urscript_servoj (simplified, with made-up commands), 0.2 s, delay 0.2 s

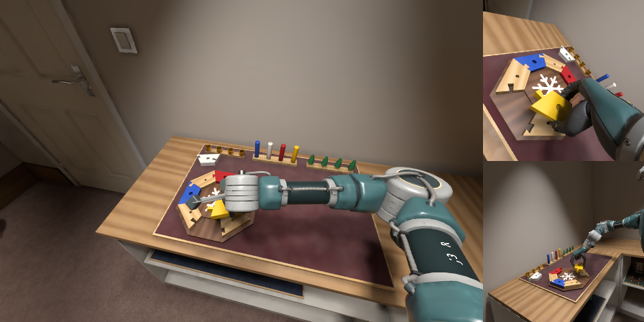R joints 75 28 -92 120 38 -81 80, 461 58 97, 0 0 -100, 96 28 0, 48, tips 15 14 124, 23 76 125, 7 76 125, -10 42 56, -22 42 51. Torso joints 642. Base. Camera 136 2 607, 72 4 -70, 5 -100 0
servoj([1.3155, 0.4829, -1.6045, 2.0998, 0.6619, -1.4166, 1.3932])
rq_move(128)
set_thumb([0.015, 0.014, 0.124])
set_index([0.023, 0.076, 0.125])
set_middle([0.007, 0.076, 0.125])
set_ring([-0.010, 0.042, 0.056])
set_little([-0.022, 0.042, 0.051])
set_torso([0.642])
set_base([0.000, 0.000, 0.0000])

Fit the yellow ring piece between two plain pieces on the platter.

servoj([1.2160, 0.1863, -1.6000, 2.0100, 0.5874, -1.8321, 1.8194])
rq_move(167)
set_thumb([0.017, 0.049, 0.116])
set_index([0.022, 0.058, 0.121])
set_middle([0.006, 0.058, 0.120])
set_ring([-0.011, 0.042, 0.056])
set_little([-0.021, 0.041, 0.052])
set_base([0.000, 0.000, -0.0001])
